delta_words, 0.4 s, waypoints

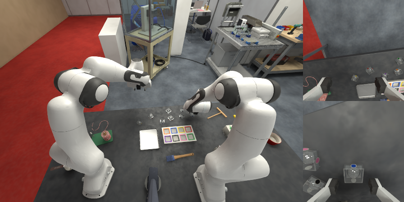R 384 874 612, 0 100 0, 99 0 -16, 56. L -103 706 744, 0 100 0, 100 0 -6, 80. Camera 1730, 0 76 65, 100 0 0

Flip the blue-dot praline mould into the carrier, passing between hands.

R down 17 near 1
